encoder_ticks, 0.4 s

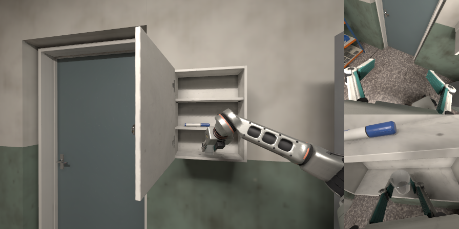R joints 132 76 -104 104 -151 99 24, 607 -618 1303, 71 -43 -56, -52 -85 0, 47. L joints 118 61 -45 115 -122 128 -13, 423 301 1448, 71 -33 -62, -47 -88 -7, 144. Torso joints 320. Camera 116 -51 1480, 83 -56 0, -56 -83 0
3548,2912,870,3235,329,3176,2325,47,3389,2743,1534,3355,661,3508,1900,144,320

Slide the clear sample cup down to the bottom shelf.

3523,2898,865,3189,344,3117,2338,37,3391,2742,1534,3353,661,3510,1899,144,319
